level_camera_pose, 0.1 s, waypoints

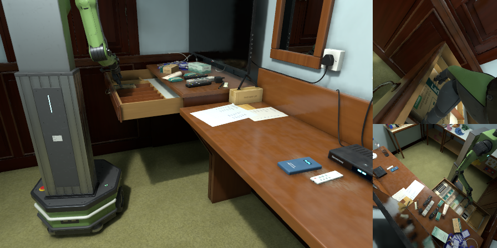R -473 477 1834, 31 94 13, -36 -1 93, 96, tips 15 -8 124, 24 103 125, 6 103 125, -10 42 59. Base. Camera 1226, 0 39 92, 100 0 0
R382619708531594513464499593096t500500500i500500500m500500500r500500500 B500500500

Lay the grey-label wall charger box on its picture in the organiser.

R387608709531595506472504596095t500499500i499500500r500499506
